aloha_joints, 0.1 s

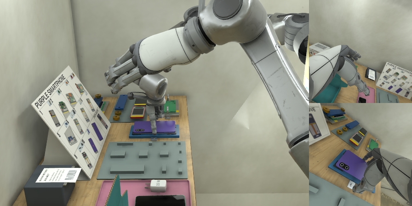R joints 81 56 -98 88 -107 92 -36, 595 -339 40, 0 3 -100, -6 -100 -3, 62, tips 11 3 134, 16 115 131, 7 47 74, -11 44 66. L joints 44 64 -4 131 65 -84 104, 612 261 443, 33 -71 -62, -89 -45 5, 104, tips 9 10 133, 25 -112 135, 7 -113 135, -11 -113 131. Torso joints 720. Base. Camera 579 985 653, 1 -93 -36, -100 1 -4
[0.761, 1.125, -0.066, 2.288, 1.130, -1.473, 1.807, 1.00, 0.009, 0.010, 0.133, 0.025, -0.112, 0.135, 0.007, -0.113, 0.135, -0.011, -0.113, 0.131, 1.407, 0.983, -1.704, 1.532, -1.866, 1.600, -0.621, 0.60, 0.011, 0.003, 0.134, 0.016, 0.115, 0.131, 0.007, 0.047, 0.074, -0.011, 0.044, 0.066, 0.720, 0.000, 0.000, 0.000]

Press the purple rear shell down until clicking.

[0.756, 1.125, -0.061, 2.286, 1.132, -1.470, 1.803, 1.00, 0.009, 0.010, 0.133, 0.025, -0.112, 0.135, 0.007, -0.113, 0.135, -0.011, -0.113, 0.131, 1.394, 0.975, -1.698, 1.526, -1.863, 1.577, -0.622, 0.45, 0.011, 0.003, 0.134, 0.019, 0.067, 0.133, 0.007, 0.048, 0.074, -0.011, 0.044, 0.065, 0.720, 0.000, 0.000, -0.001]
